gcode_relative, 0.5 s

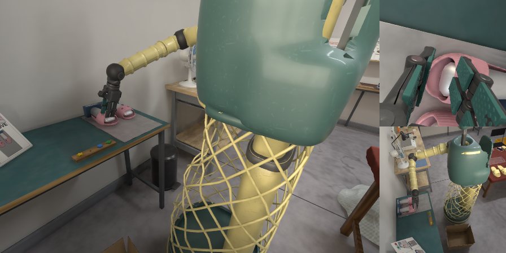R 691 131 880, 26 16 -95, 96 -9 25, 31. Base. Camera -171 645 1289, 47 -75 -46, -83 -56 7

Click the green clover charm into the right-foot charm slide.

G91 G1 X-102.7 Y77.3 Z-24.3 A-2.1 B5.5 C-5.2 S31.0
